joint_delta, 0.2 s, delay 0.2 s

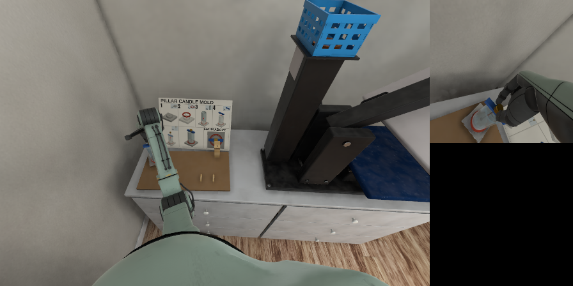R joints 3 35 89 8 -88 -11, 767 8 173, 1 0 -100, 99 17 1, 5, tips 12 39 149, 27 71 150, 9 54 83, -14 50 74. Torso joints 597. Base. Camera 100 -35 814, 59 -29 -75, -44 -90 0

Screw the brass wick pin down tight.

R500500500499499500502t508497500i494503500m500500499r500500500 B500500500
